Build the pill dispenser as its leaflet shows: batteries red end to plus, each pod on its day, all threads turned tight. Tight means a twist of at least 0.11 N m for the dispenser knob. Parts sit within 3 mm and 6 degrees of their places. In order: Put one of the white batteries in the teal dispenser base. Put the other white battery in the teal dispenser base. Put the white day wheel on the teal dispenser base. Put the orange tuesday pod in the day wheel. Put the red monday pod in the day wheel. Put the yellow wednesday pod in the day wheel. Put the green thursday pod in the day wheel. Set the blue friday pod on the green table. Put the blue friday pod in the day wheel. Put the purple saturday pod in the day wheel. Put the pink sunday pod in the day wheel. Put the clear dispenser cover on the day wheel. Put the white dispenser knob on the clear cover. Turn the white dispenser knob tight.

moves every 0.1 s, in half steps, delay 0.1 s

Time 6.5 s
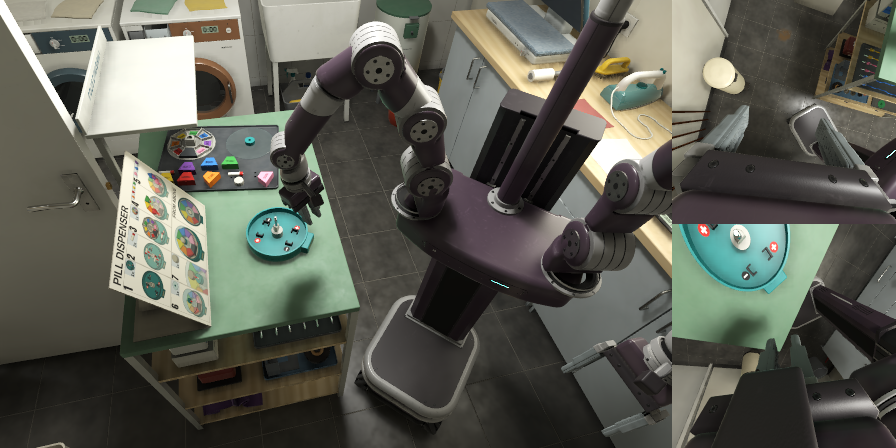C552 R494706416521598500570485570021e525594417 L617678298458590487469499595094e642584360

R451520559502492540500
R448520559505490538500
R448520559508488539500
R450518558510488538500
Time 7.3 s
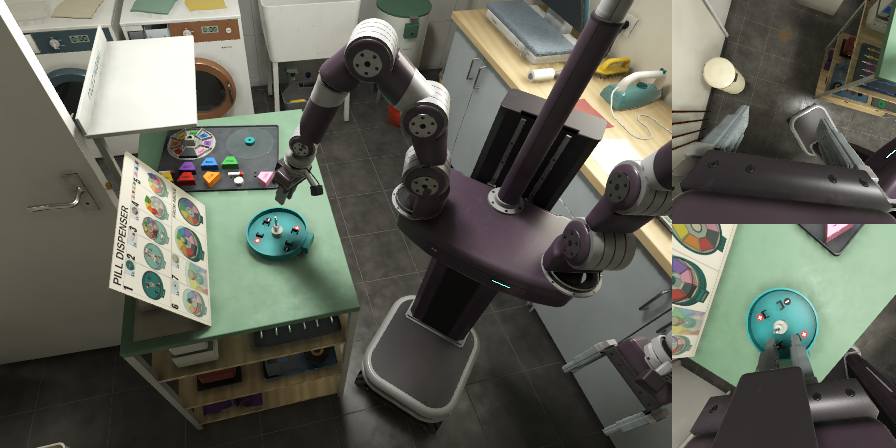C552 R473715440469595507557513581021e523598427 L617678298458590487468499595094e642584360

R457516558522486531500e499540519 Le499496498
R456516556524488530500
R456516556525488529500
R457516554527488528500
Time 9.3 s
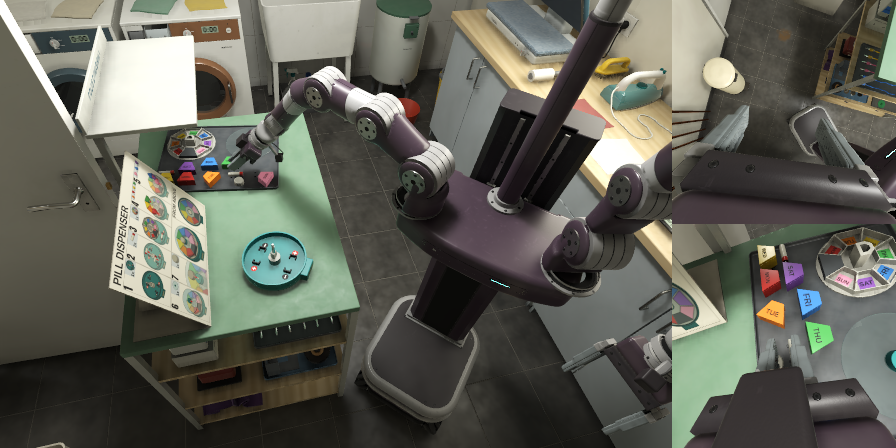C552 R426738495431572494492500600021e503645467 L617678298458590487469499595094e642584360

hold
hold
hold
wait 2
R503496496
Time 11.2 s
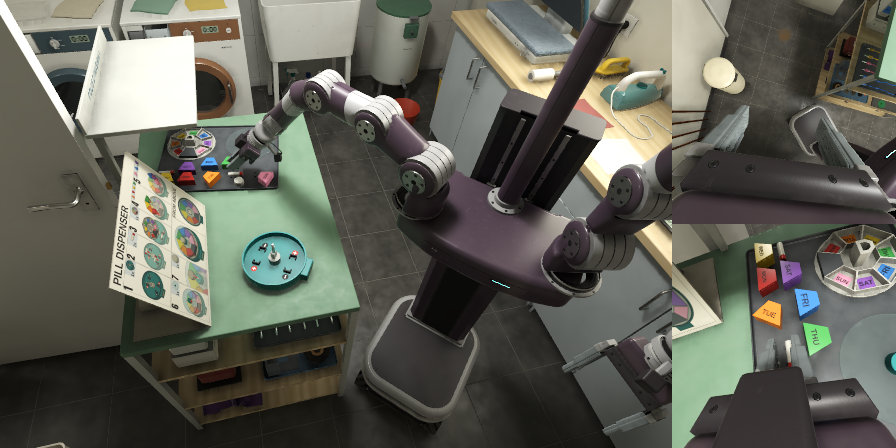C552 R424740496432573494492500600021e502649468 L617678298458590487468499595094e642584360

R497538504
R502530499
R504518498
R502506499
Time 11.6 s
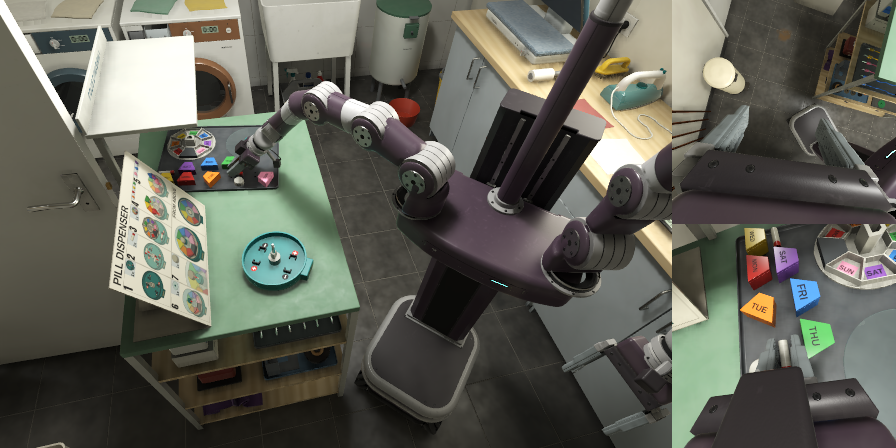C552 R423749497432573494492500600021e501657469 L617678298458590487468499595094e642584360

hold
R502498499
R502500499500498500479
R502498499
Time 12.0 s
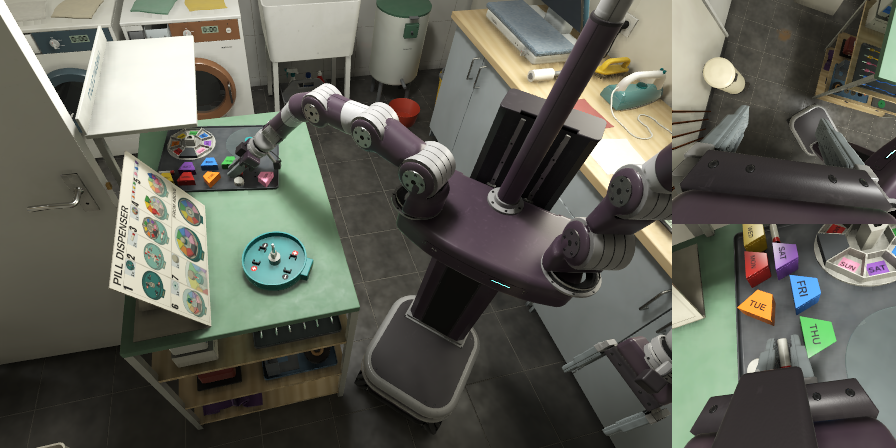C552 R423750497432573494492500600021e501658469 L617678298458590487468499595094e642584360

hold
hold
hold
hold
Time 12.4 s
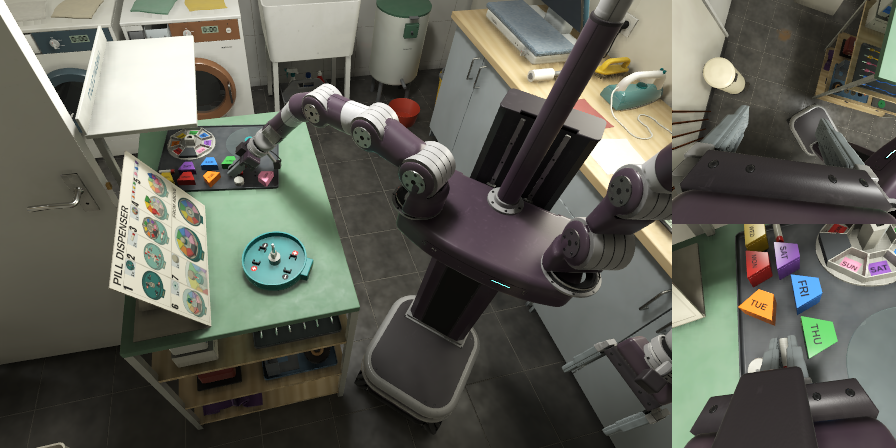C552 R423750498432573494491500600012e501659469 L617678298458590487468499595094e642584360

hold
R501484497
R503470496500502500500
R506460485500510500500
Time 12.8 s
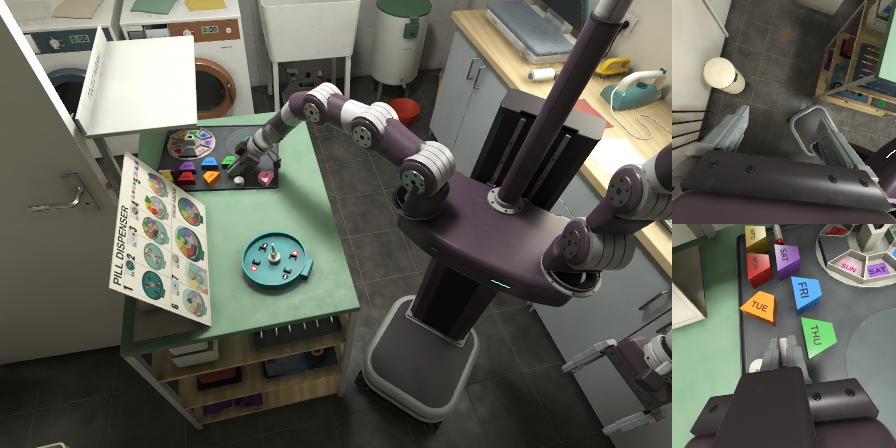C552 R423747497431573494492500600012e501656469 L617678298458590487468499595094e642584360

R512458473500520500500
R516464459500528500500
R521476452500534500500
R525486445502538499500
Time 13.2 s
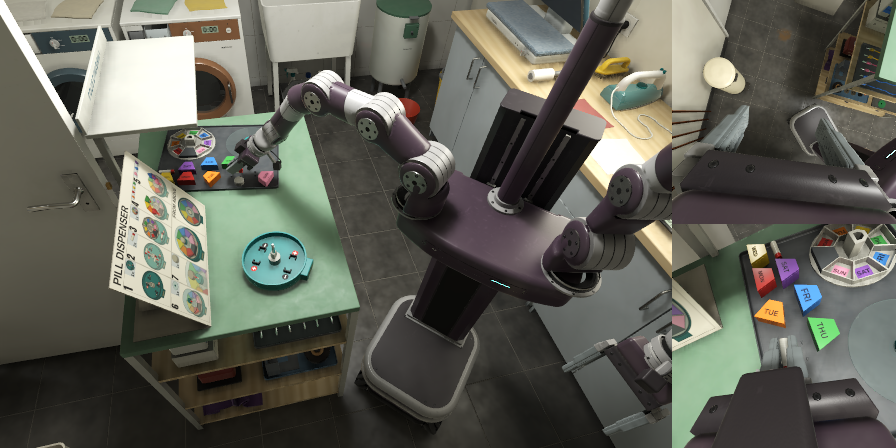C552 R426741492431572505507500600012e501646464 L617678298458590487468499595094e642584360

R526490447502540499500
R525492450500538500500
R525494450499536498500
R523494446499536498500
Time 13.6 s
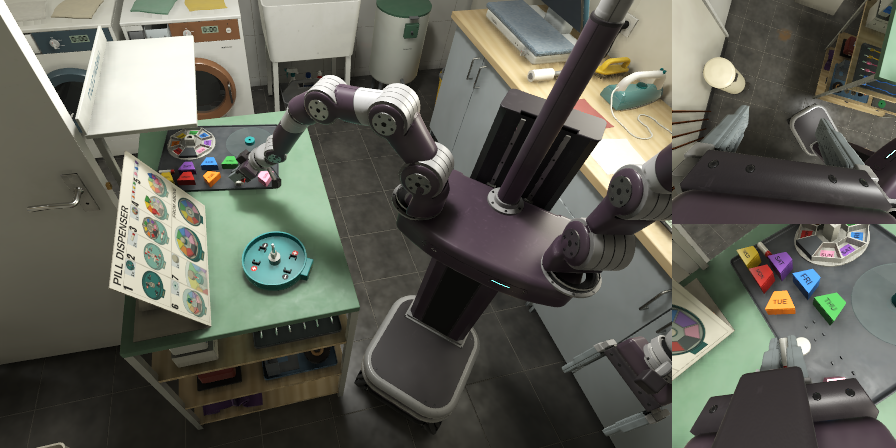C552 R431739480436572526537500593012e505640446 L617678298458590487468499595094e642584360

R523496446500538500500
R526496447500540500500
R528496448500540500500
R527494446501540497500
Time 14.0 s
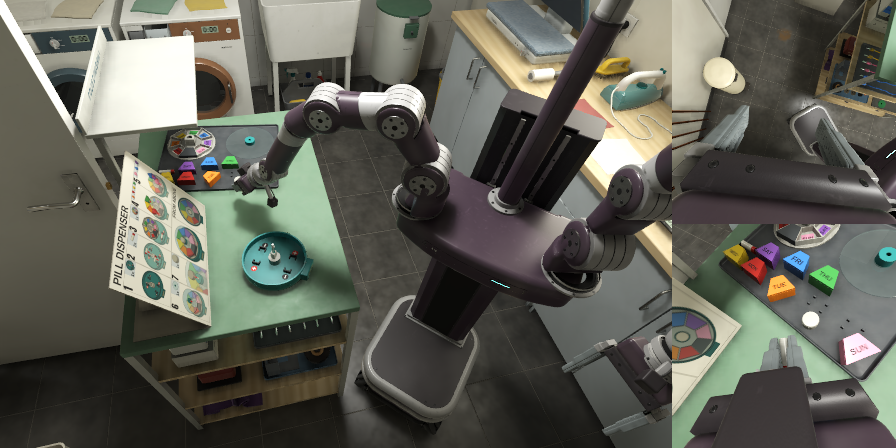C552 R435738470444573540558501581012e503637437 L617678298458590487468499595094e642584360

R527494446502540499500
R526496444500540500500
R526496444500540500500
R526496444500540500500
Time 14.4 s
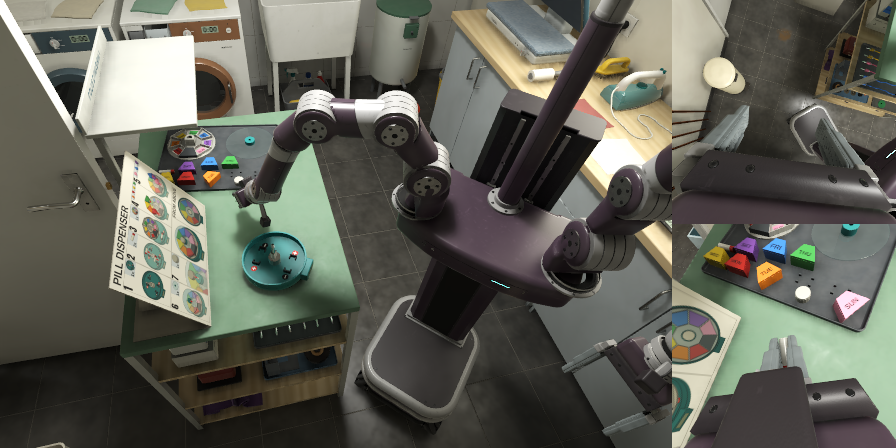C552 R440737458457573554579500562012e499634425 L617678298458590487468499595094e642584360

R528494443500540500500
R528494443500540500500
R529496441500540500500
R529496441500540500500
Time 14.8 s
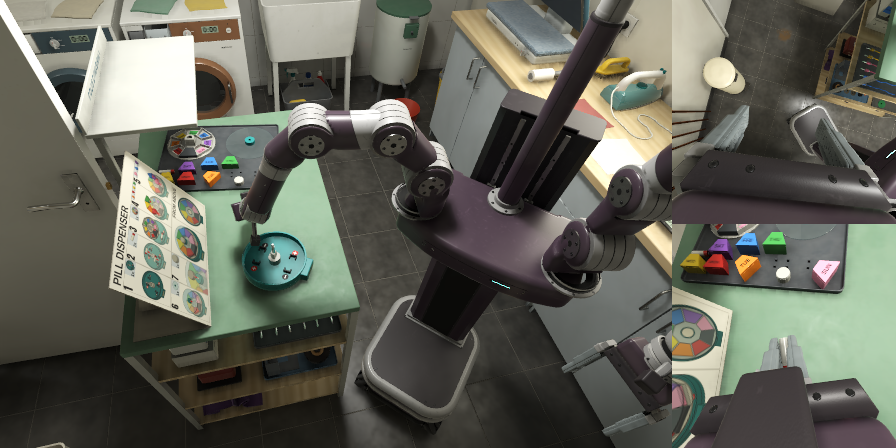C552 R446736446474573564593500537012e496634413 L617678298458590487468499595094e642584360

R527496442500540500500
R527496442500540500500
R530498438500540500500
R530500438500540500500
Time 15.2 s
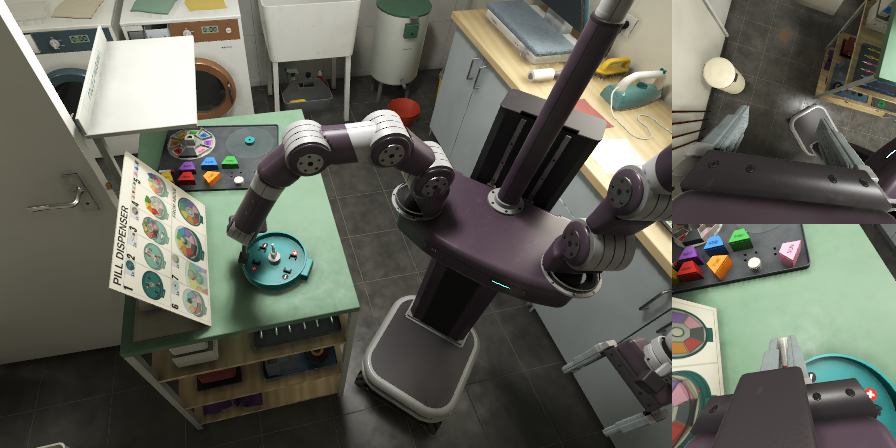C552 R452736432496573569600501506012e494637401 L617678298458590487468499595094e642584360

R530504438500540500500
R529510441500538500500
R527516446500536500500
R518524463498524501500
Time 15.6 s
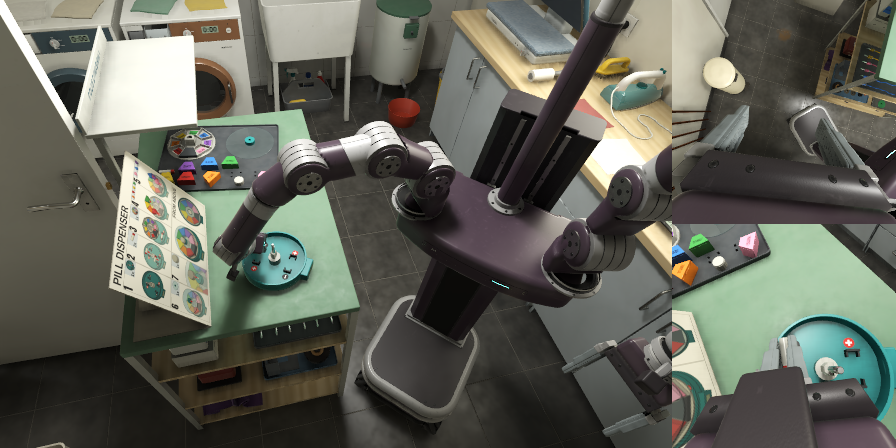C552 R457738421512572568598500482012e493642396 L617678298458590487468499595094e642584360

R509528484498512501500
R504520498
hold
hold
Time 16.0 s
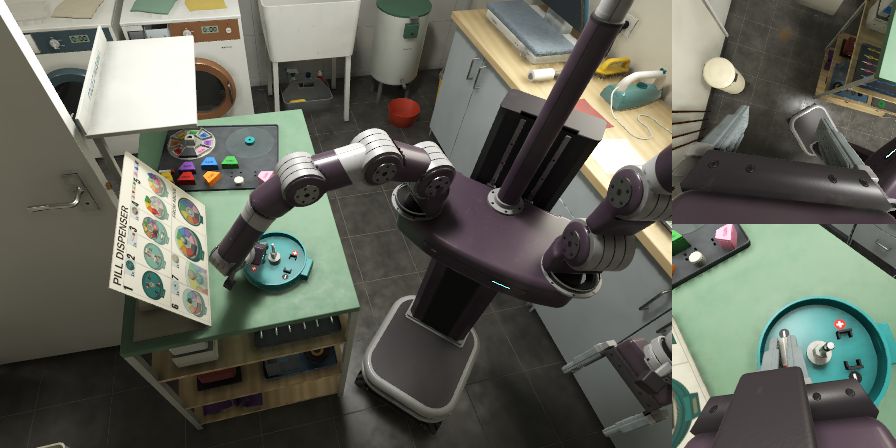C552 R459742417518573566596500474012e491648393 L617678298458590487468499595094e642584360

hold
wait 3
R502498504
hold
hold
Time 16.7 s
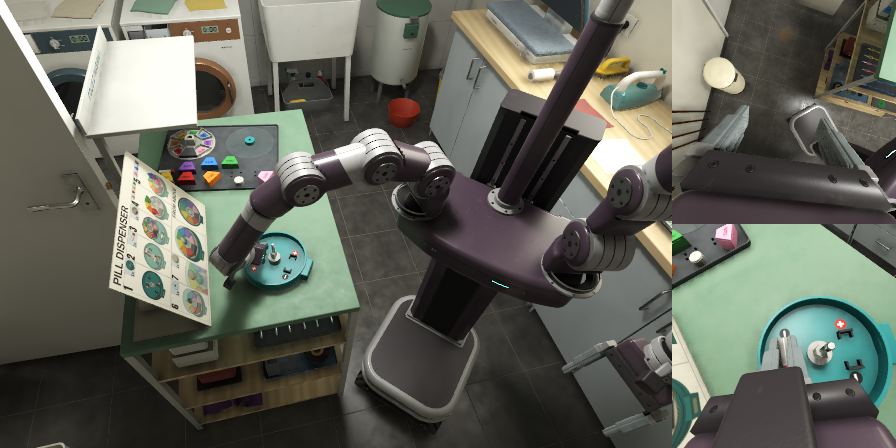C552 R458742417518573566596500474012e491648393 L617678298458590487468499595094e642584360

hold
hold
R503496501
hold
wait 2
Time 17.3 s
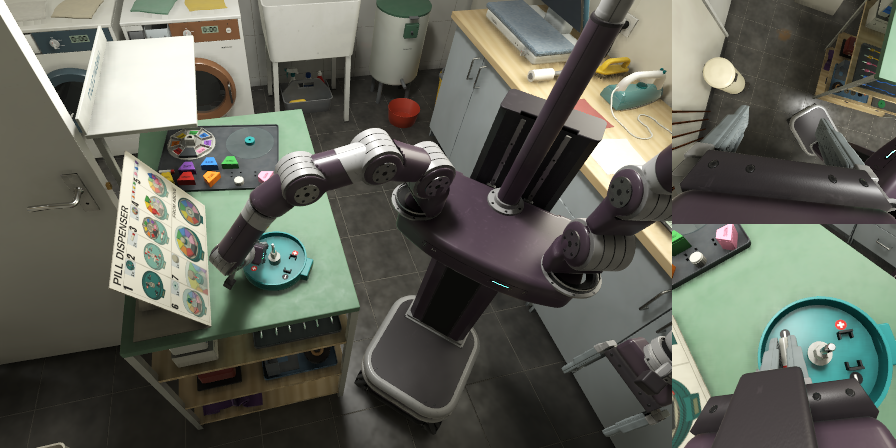C552 R459742417518573566596501474012e491648394 L617678298458590487468499595094e642584360

hold
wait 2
R501506497489500501500
R502514495480498504500
R503514496480498504500
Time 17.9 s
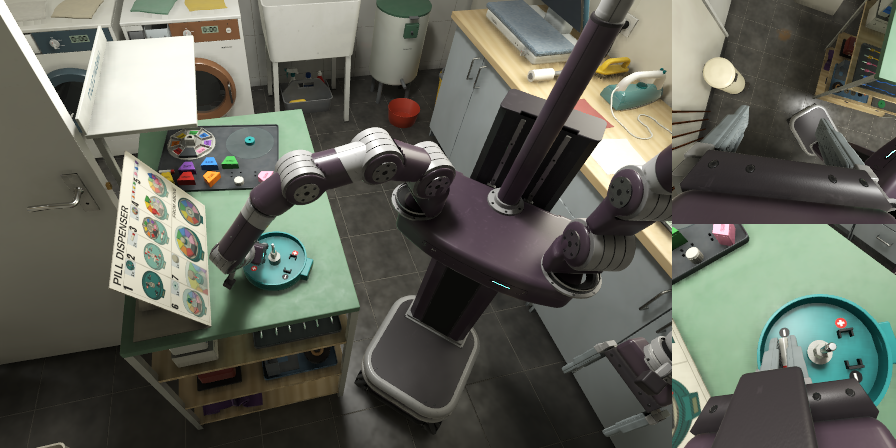C552 R458743417517576563596500474012e491647394 L617678298458590487468499595094e642584360

R502510499486500503500
R501506502
R502502504
R502500504508500498500
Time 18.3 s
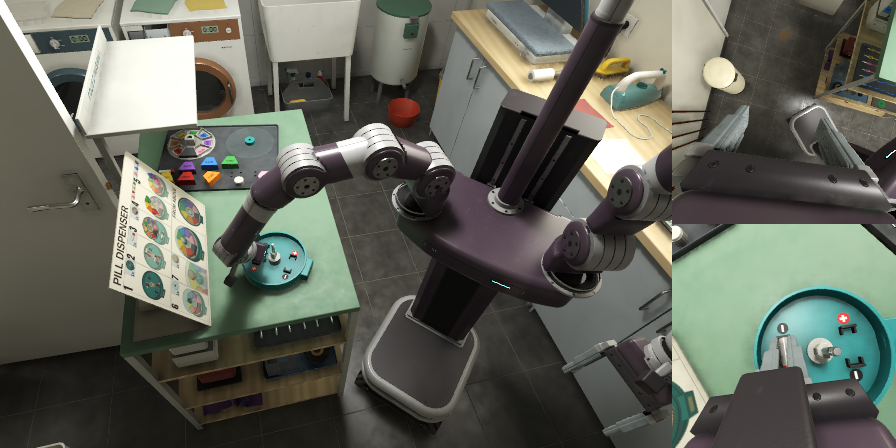C552 R458746417515581556597500474012e491645396 L617678298458590487468499595094e642584360

R504500503518500495500
R503504501520500496500
R502508499517500498500
R500508500
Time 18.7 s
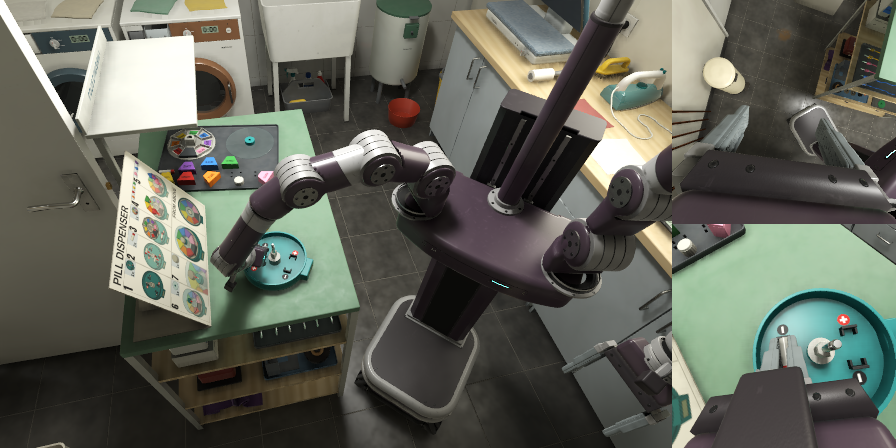C552 R458747417518574565597499474012e491650394 L617678298458590487468499595094e642584360

hold
R503502501
hold
hold
